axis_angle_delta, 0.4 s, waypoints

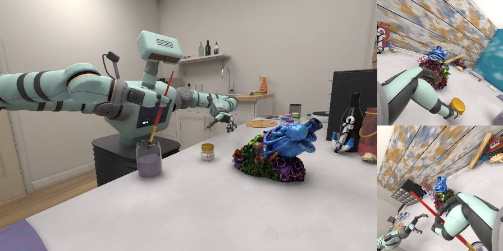R 466 -218 226, -12 98 -14, 94 7 -33, 0, tips 14 30 90, 16 44 92, 5 38 54. L 502 21 102, 0 -93 -36, -100 0 -1, 70, tips 12 2 105, 18 -80 106, 4 -80 106. Camera 847 -603 254, -61 77 -20, 79 61 -4

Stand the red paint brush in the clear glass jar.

right position: -1.0 -0.8 -6.0; rotation: -0.94 0.32 -0.11 0.2; gripper: 0.0; thumb: 0.1 0.3 -0.1; index: 0.1 -0.3 -0.2; middle: 0.0 -0.1 0.1
left position: 0.0 0.0 0.1; thumb: 0.0 0.0 0.0; index: 0.0 0.0 0.0; middle: 0.0 0.0 0.0
